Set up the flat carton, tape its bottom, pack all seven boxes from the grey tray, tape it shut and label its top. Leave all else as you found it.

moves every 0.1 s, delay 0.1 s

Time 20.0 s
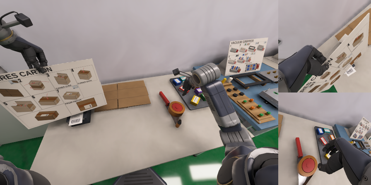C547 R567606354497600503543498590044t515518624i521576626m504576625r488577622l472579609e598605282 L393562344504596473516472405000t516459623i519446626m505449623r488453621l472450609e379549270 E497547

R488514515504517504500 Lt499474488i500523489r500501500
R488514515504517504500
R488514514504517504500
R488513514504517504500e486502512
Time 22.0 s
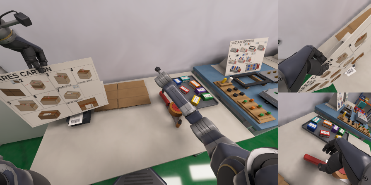C547 R551632376491596525594500535044t515518624i521576626m504576625r488577622l472579609e574610295 L393561343504596473516472405000t516460624i521447626m505449624r488452622l472450609e379548270 E497547

R501536499
R501532499
R501526499
R501519498
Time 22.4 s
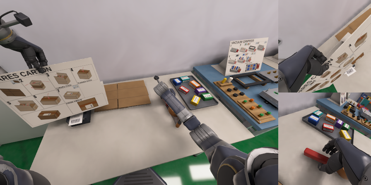C547 R551648376490596526593500536044t515518624i521576626m504576625r488577622l472579609e573615289 L393561343504596473516472405000t516460624i521447626m505449624r488452622l472450609e379548270 E497547

R500511498
R501504499
hold
hold
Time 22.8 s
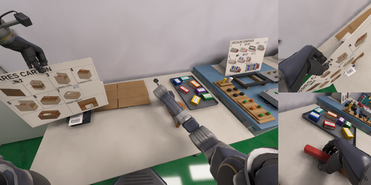C547 R551652376490596526593499536044t515518624i521576626m504576625r488577622l472579609e573617287 L393561343504596473516472405000t516460624i521447626m505449624r488452622l472450609e379548270 E497547

hold
hold
hold
R502499499
hold
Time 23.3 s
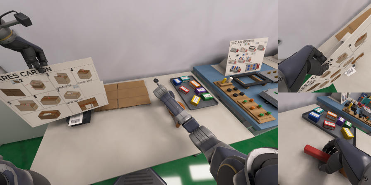C547 R551652376490596526593500536044t515518624i521576626m504576625r488577622l472579609e573617287 L393561343504596473516472405000t516460624i521447626m505449624r488452622l472450609e379548270 E497547

hold
hold
Rt500505500i500494500m500495500r500495500l500495500
hold
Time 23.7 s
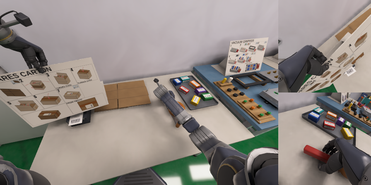C547 R551652376490596526593500536044t515518624i521576626m504576625r488577622l472579609e573617287 L393561343504596473516472405000t516460624i521447626m505449624r488452622l472450609e379548270 E497547

Rt500505500i500494500m500495500r500495500l500495500
Rt500505500i500494500m500495500r500495500l500495500
Rt500504500i500494500m500495500r500495500l500495500 Lt500474488i498521490r500504497
Rt500504500i500494500m500495500r500495500l500495500
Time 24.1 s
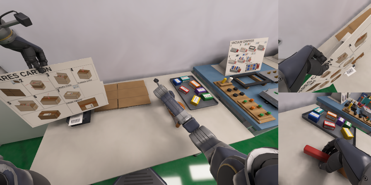C547 R551652376490596526593500536031t515523625i521569626m504570625r488570622l472573609e573617287 L393561343504596473516472405000t516460624i521447626m505449624r488452622l472450609e379548270 E497547

Rt500505500i500494500m500495500r500495500l500495500
Rt500505500i500494500m500495500r500495500l500495500
Rt500505500i500499500m500495500r500495500l500495500
Rt500500499i500500499m500495500r500495500l500495500
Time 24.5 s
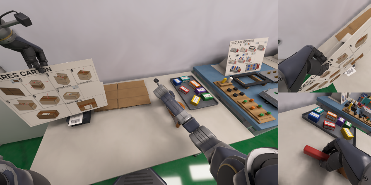C547 R551652376491596526593499536020t515528625i521563626m504564625r488564622l473567609e573617287 L393561343504596473516472405000t516460624i522447626m505449624r487452621l472450609e379548270 E497547

Rt500507498i500494498m500498499r500494500l500492500
Rt502520494i499487497m500496498r500497499l499494500
Rt503532488i499483494m500494496r500495498l499497500
Rt504536485i499482493m500493496r501494498
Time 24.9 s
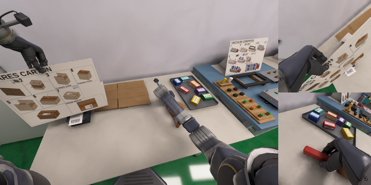C547 R551652376491596526593499537018t515528625i521560625m504561625r487560622l473560610e573617287 L393561343504596473516472405000t516460624i522447626m505449624r487452621l472450609e379548270 E497547

R501500492500498501500r501495498
R503500478500492501500t504534486i499481493
R504500468500487500500m501493497l500498500e513516466
R504499466500486500500i499480492e511516461
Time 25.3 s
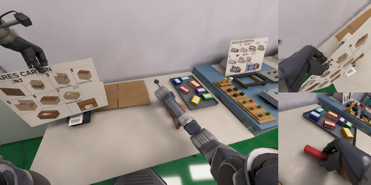C547 R552652372489596525591500542016t516529624i521560626m504561624r488560622l473559610e575619282 L393562343504596472516472405000t516460624i522447626m505449624r487452621l472450609e379548270 E497547

R504500466500486501500e505516459
R504500467500486500500e500516457
R505500467500486500500e493515455
R505500467500487500500e484515453
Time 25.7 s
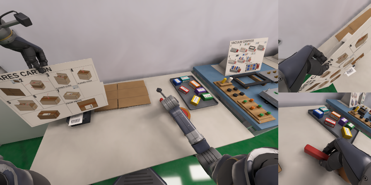C547 R553652358484596522580500560016t516530624i520561626m504561624r488559622l473558610e577627264 L393561343504596473516472405000t516460624i522447626m505449624r487452621l472450609e379548270 E497547

R505500469499488500500
R505500475499490501500t502533486m500493498l500499499
R505500479500491501500e445509468
R508500481500490500500e425504475
